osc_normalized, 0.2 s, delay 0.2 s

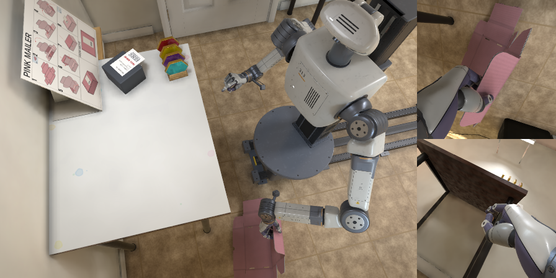R 265 -344 495, 92 10 -37, 37 4 93, 0, tips 32 78 94, 29 110 121, 6 40 64, -10 38 58, -22 37 55. L 388 369 364, -36 75 -56, -45 39 81, 0, tips 17 -44 123, 21 -58 126, 4 -53 125, -12 -50 117, -28 -59 109. Camera 717 344 1761, -18 -36 -92, -87 49 -2

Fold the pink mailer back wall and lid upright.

[0.000, 0.000, 0.000, 0.000, 0.000, 0.000, 1.00, 0.000, 0.000, 0.000, 0.000, 0.000, 0.000, 0.000, 0.000, 0.000, 0.000, 0.000, 0.000, 0.000, 0.000, 0.000, -0.019, 0.193, 0.070, 0.004, -0.011, -0.050, 1.00, 0.000, 0.000, 0.000, 0.000, 0.000, 0.000, 0.000, 0.000, 0.000, 0.000, 0.000, 0.000, 0.000, 0.000, 0.000]
